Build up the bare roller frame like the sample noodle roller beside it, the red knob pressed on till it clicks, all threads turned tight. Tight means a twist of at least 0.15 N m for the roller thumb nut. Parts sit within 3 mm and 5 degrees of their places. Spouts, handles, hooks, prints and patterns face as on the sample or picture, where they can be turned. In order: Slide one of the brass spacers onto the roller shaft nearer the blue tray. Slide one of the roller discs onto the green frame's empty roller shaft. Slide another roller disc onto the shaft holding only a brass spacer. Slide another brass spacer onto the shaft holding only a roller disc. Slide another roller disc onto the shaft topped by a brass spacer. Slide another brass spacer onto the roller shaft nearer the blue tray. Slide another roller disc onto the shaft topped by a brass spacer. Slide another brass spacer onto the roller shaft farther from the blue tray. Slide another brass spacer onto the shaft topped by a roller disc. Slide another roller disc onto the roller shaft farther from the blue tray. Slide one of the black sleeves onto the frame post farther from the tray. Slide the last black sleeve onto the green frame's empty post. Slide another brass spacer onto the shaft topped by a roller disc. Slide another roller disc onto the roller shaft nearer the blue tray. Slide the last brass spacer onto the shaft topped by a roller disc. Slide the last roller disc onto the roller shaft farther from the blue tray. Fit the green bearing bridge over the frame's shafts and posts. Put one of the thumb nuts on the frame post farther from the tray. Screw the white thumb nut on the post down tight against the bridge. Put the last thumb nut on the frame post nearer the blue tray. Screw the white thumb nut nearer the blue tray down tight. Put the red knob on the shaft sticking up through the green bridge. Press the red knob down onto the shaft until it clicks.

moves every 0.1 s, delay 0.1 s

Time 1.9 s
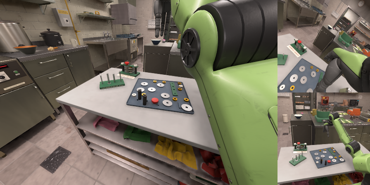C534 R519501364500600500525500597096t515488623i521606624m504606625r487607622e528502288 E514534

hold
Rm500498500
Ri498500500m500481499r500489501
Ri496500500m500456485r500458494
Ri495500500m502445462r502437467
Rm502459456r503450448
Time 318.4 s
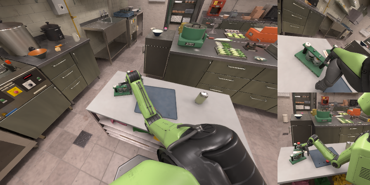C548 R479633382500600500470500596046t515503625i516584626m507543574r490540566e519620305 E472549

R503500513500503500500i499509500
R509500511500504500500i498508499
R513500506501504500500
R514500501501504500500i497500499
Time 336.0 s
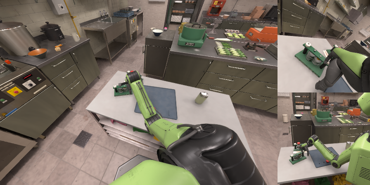C548 R479634382500600500471500596045t515503625i515584626m507543574r490540566e520621304 E472549

R497500506i499509499
R498501507i500512499
R498501508i500515499
R500501508i499513498
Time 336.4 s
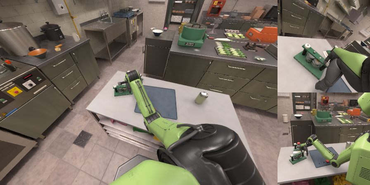C548 R478634384500600500471500596048t515503625i516589626m507543574r490540566e519619305 E472549

R503501507500501500500
R504500505500502500500i499501499
R503499504500502500500i500495501
R504499504500502500500i500493501
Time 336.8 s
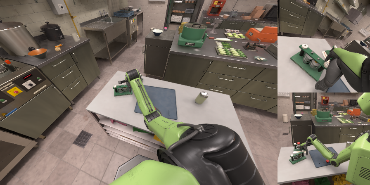C548 R479634386500600500473500596052t515503625i515596624m507543574r490540566e519618306 E472549

R505500503500502500500i500494501
R507500501500502500500i500494501
R507500499500502500500i500494501
R507501498500502500500i499493501
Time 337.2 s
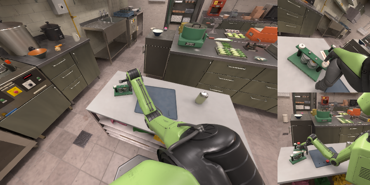C548 R481634387500600500475500597051t515503625i515595625m507543574r490540566e521618307 E472549

R507501496500502500500i499491501
R507500495
R506500494499501500500i499489501
R504500493499501500500i500488501
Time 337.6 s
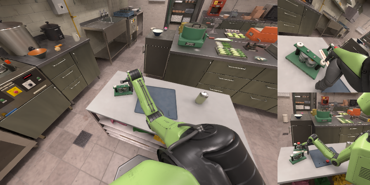C548 R483634386500600500478500597051t515503625i513594625m507543574r490540566e522619306 E472549

R502500493i502488501
R501501494
Ri503494500
Ri502500500
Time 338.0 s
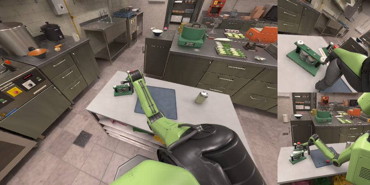C548 R484634384500600500478500598045t515503625i515582626m507543574r490540566e523620305 E472549

Ri502502500
Ri501505500
R499498500500500500500t500503498i500500490
R501494501t501508491i501495482
R501493502500497497500t501512483i501494484
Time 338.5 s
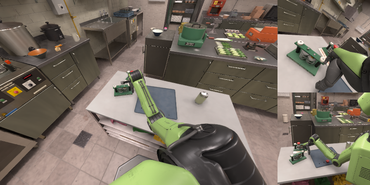C548 R485633384500600500479500598039t515507622i515580616m507543574r490540566e523620305 E472549

R498496504501491494500i501492492
R495499506503487492500t500509490i500497498
R495501507504485491500t500505497i500495500
R495502507504484490500t500503499i500497500
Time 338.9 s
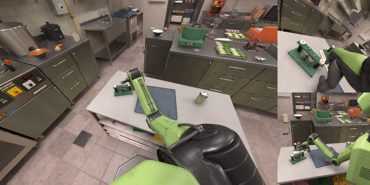C548 R484632387511599505462500592024t516519607i516573608m507543574r490540566e521618307 E472549

R494501507504484491500t500501499i500498499
R494502507505485491500t501507498i501493497m500500498r500500498
R494502508506485491500t500501500i500499500m499500500r501500500
R494502508507485491500t501504499i501495499m500500499r500500499
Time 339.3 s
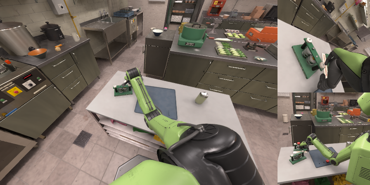C548 R482633391522596516441500581017t516524606i517568606m506543573r490540565e519617308 E472549

R493502507508485492500t500499501i499503502m500500501r500500501
R493503506508486492500
R494504506507487493500i499504501
R496505505506491495500
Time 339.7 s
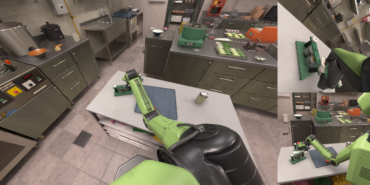C548 R479634394528590532425500566019t516523607i517570608m506543574r490540566e517618307 E472549

R498507503503495497500
R499509501501498499500t501505500i501495500
R499508500
R500506500i501495500
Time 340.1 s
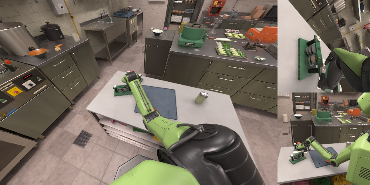C548 R479637395529589536422500563014t517526607i517567608m506543574r490540566e517619305 E472549

Ri500495500
Rt500501500i500495500
Rt500502500i500495500
Rt500503500i500500499
Rt500500499i500499499
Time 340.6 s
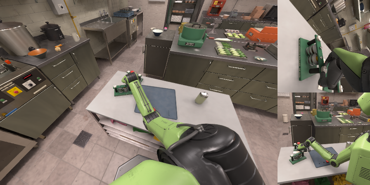C548 R479637395529589536422500563009t517529607i518563608m506543574r490540566e518619305 E472549

R500501500498503502500t501508496i502491495m500500499r500500499
R500500500494509505500t501514493i503484492m500500497r500500497
R501500501491514508500t501513494i503485493
R501500501491517510500t501511495i502487494m500500497r500500497
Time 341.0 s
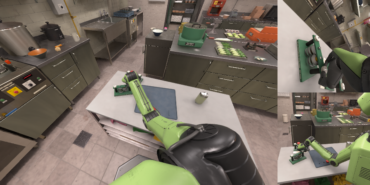C548 R479638395526593526430500571009t517529606i518563608m506543571r490540563e517617307 E472549

R502500501491518511500t502513494i503485493m500500497r500500497
R502501500492519511500t502516492i503483491m500500497
R502501500493519511500t503518490i504481489m500500497r500500497
R502502499493519512500t503520489i503480488m500500497
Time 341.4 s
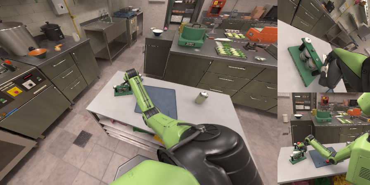C548 R479638395514599508452499588009t516529607i519563608m506543568r490540560e517615310 E472549

R502502499494519512500t504522487i503478486m500500497r500501497
R503502499495519512500m500500497
R503502499496519513500r500501498
R503502498497520513500m500501498r500501498
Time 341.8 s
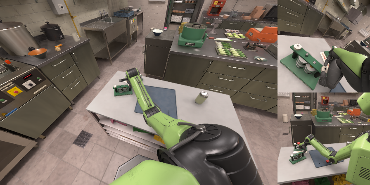C548 R478638395494600499483500599009t516530607i518563608m506543564r490541557e518615311 E472549

R503502498498519513500
R502503498499517512500
R502503498500512509500
R502503498500506505500
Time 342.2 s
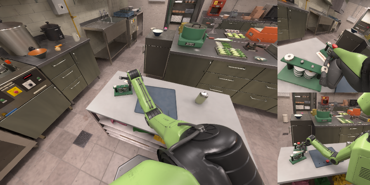C548 R478637395478598501504499600009t515530607i519563608m506544563r490542556e521617309 E472549

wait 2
R500500500500500500500
hold
Rt506522486m500501500r500501500
hold
Rt506520489i503481489
R501501499t502509496i501491496
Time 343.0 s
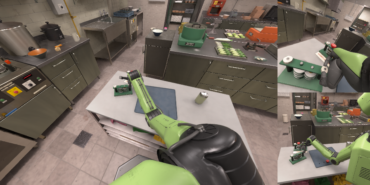C548 R478637395478598502504499600009t515530607i519563608m506545563r490543556e521617308 E472549

R502503498499501500500t500499500i500501500m500499500r500499500
Rt500498500i500502500
Rt499496501i500503500
Rt499495502i500503500
R501500500t500494499i499506499m500499504r500499504
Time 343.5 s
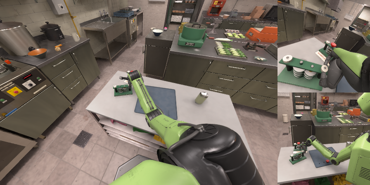C548 R478638394478598501505500600014t515526608i519567608m506544563r490542556e521617308 E472549

Rt501496499i498506499m500499507r500499505
Ri498503500m500499507r500499505
Rt501500500i499500500m500500506r500499506
Rm500500504r500499505
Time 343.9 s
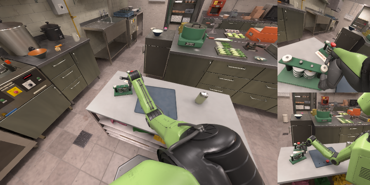C548 R479638394478598501505500600020t516522607i517572608m506543571r490540562e521617308 E472549

hold
Rt501500500m500500502r500500502
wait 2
R499499500500494495500
R498499500500488491500
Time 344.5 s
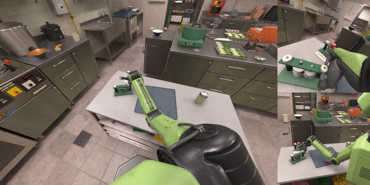C548 R479638394481598500501500600019t517523607i517571608m506543574r490540566e521617309 E472549

R498499501501485489500
R499499501501484488500
R499500500502483488500
R498500500503483488500
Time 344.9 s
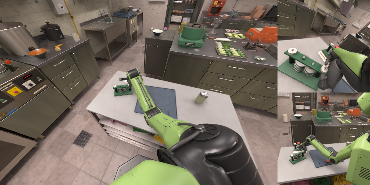C548 R479638395496600499481500598019t517523607i517571608m506543574r490540566e518615310 E472549

R498499500504483489500
R499499499504483489500
R499500499505482489500
R499500499506483489500t500504500i500496500
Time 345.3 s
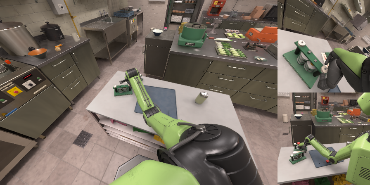C548 R479638395513599506455500590019t517523607i517571608m506543574r490540566e517615310 E472549

R499500499506484491500t501505500i501495500
R499500500506487492500i501495500
R499500500503492495500i500495500
Ri500495500
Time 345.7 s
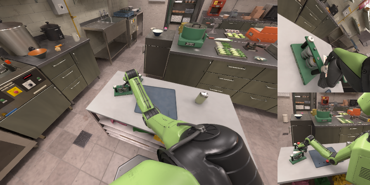C548 R479638395523596519437500578012t518527607i518566608m506543574r490540566e517616309 E472549

Rt500502499i501495500
Rt500503500i500500499
Rt499499499i500499499
R500500499500501501500t500508496i501491495m500500498r500500498
R500500500499504503500t502516492i504482491m500500497r500500497
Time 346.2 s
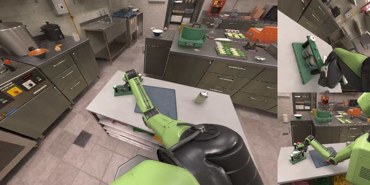C548 R479638395523595519436500577010t517528606i518564608m506543574r490540566e517616309 E472549

R501500500497508504500t503522489i505478486m500500497r500500497
R501500500495510506500t503520490i505479487m500500497r500500497
R502500500495513507500t504521489i505478486m500500497r500500497
R502501500495515509500t504523488i505477486m500500497r500500497
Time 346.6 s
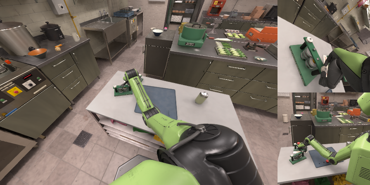C548 R479638395518598511446500584009t515530606i518563608m507543570r490540562e517615310 E472549

R502501500495517510500t505523487m500500497r500500497
R503501500495518511500m500500497r500501497
R503501500496519512500
R503502500497519512500t508523486m500500497r500501498
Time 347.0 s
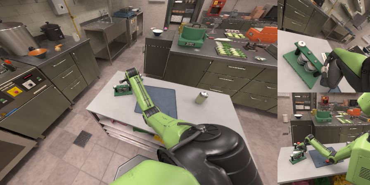C548 R478638395504600502468500595008t512530607i518563608m507543566r490541558e518615311 E472549

R504502499497518512500
R503502499498516511500
R503502499499515510500t509522487m500501499r500501499
R503502499499513509500
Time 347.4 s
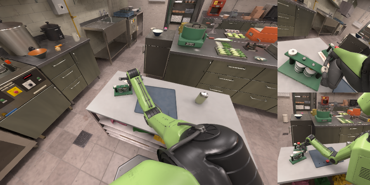C548 R478637395487599500493499600008t512530607i519563608m507543564r490541557e520616309 E472549

R503503499499510507500
R503503499500506504500t510522487i504477485m500501499r500501499
hold
hold
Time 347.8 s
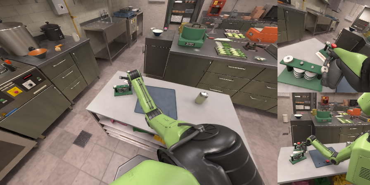C548 R478637395478598502504499600008t512531606i519563609m507545563r490543556e521617309 E472549

R500500500500500500500
hold
Rt511522487
hold
R500500500500500500500
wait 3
Rt511522488
R500501500t506511495i501488494
R501502499499501500500t499500500i500499500
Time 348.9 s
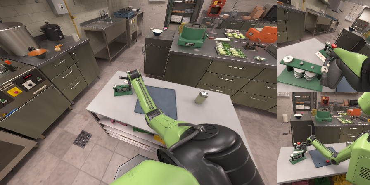C548 R478637395478598502503499600008t513530607i519563609m507545563r490543555e520617309 E472549

R502503499t499498500i500502500
R502503499499501500500t499496501i500503500
Rt500495500i500504500
Rt501494500i499507499m500499503r500499503
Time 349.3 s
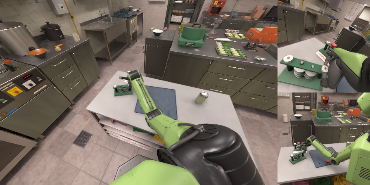C548 R478638394478598501504500600014t513527607i518567609m507545563r490543555e521617308 E472549

R501500500t503496499m500499506r500497506
Ri499503499m500500507r500497507
Rt502499500m500500506r500498506
Rt501500500i499499500m500500505r500500505
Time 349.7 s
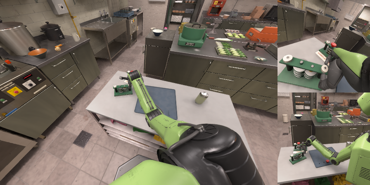C548 R478638394478598501504500600020t515523606i517572608m507544570r490540563e521617308 E472549

Rt501500500m500499504
hold
hold
R499499501500494496500
R499499501500488491500
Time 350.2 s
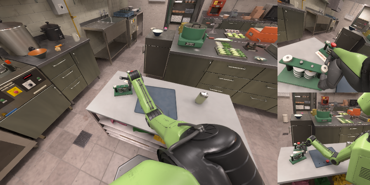C548 R478638395481598500501500600019t516523606i517571608m507543574r490540566e521617309 E472549

R499499501501485489500
R499499500502484488500
R499500500502483488500
R499499500503483488500
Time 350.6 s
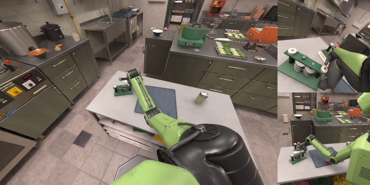C548 R479638395496600500480500598019t516523606i517571608m507543574r490540566e518615311 E472549

R499499500504483489500
R498500499504483489500
R498500499505483489500
R499500499506483489500t501504500i501496500
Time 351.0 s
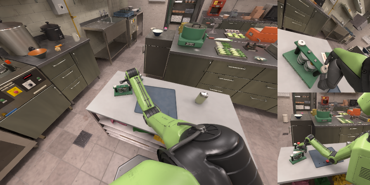C548 R479638395513599506455500589019t516523606i517571608m507543574r490540566e517615310 E472549

R499500499506484490500t501505500i501495500
R499500499505487492500i501495500
R499500500503493496500i500495500
Rt500501500i500495500
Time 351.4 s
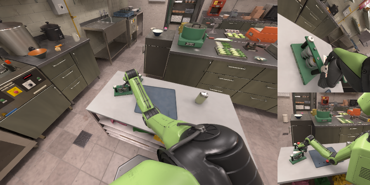C548 R479638395523596518437500578012t517527606i518566608m507543574r490540566e517616309 E472549

Rt500502500i500495500
R500500499500500500500t500503500i500500499
Rt500503499i501496498
Rt501511495i502487493m500500498r500500498
R500500500498504502500t502519490i504479488m500500497r500500497
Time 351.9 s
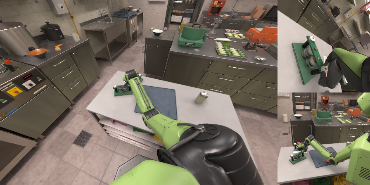C548 R479638395523595519437500577009t517530606i518564608m507543574r490540566e517616309 E472549

R501500500497508505500t503521489i505478486m500500497
R501500500496510506500t503523488i505477486m500500497r500500497
R501500500495512507500t503521489i504479487m500500497r500500497
R502500500495515509500t505523487i505477486m500500497
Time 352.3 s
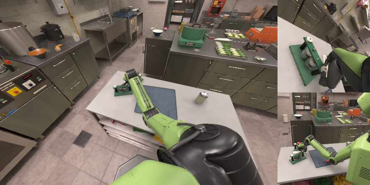C548 R479638395518598512446500584008t515530607i518563608m507543570r490540562e517615310 E472549

R502501500495517511500i505477485m500500497r500501497
R503501500495518511500t507523486m500500497
R503501500496519511500m500500497r500501497
R504501500496519512500
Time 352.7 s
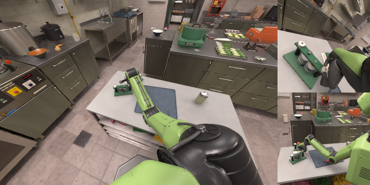C548 R478638395502600501472499596008t512530607i518563608m507543565r490541558e518615311 E472549

R504502499497518512500t509523486i505477486m500501498r500501498
R504502499498517511500
R504502499499515510500
R504502499499513509500
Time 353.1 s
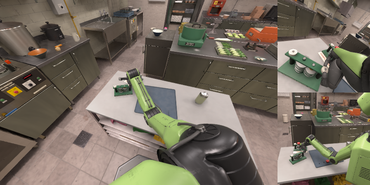C548 R478637395487599500492499600008t512530607i518563608m507544563r490542556e520616309 E472549

R504502499499510507500
R504503499499506504500
hold
Rt511523486m500501499r500501500
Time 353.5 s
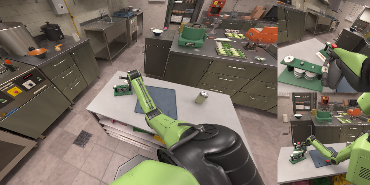C548 R478637395478598501503499600008t511530607i518563609m507544563r490542556e521617309 E472549

hold
R500500500500500500500
hold
Rt512523485
hold
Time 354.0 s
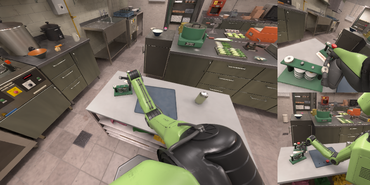C548 R477637395478598501502499600009t512530607i518563609m507545563r490543556e520617309 E472549

R500500500500500500500
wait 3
Rt511523486i504478486
R501501500t507512494i502488494
R503503500499502500500t500499500i500499500
R504503500499503500500t499498500i499502500
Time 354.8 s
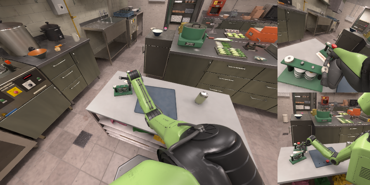C548 R477637395478598502503499600009t513530607i519564609m507545563r490543556e520617309 E472549

R504503500499502500500t499497500i499503500
Rt499496500i499504500
R502500500t500493500i499507499m500499503r500499503
Rt503495500m500498507r500499505
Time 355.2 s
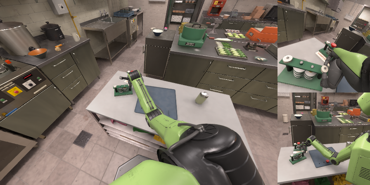C548 R479638395478598501504500600016t512525607i517569609m507545563r490543557e521617308 E472549

R500500500t504497500i500503499m500498507r500499505
Ri500500499m500499507r500499505
Rt502500500m500500505r500499504
Rr500498504
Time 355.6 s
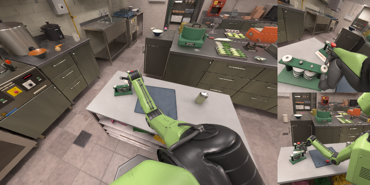C548 R479638395478598501505500600020t516522607i517572608m507543571r490542563e521617308 E472549

hold
R499499500
Rm500500501
hold
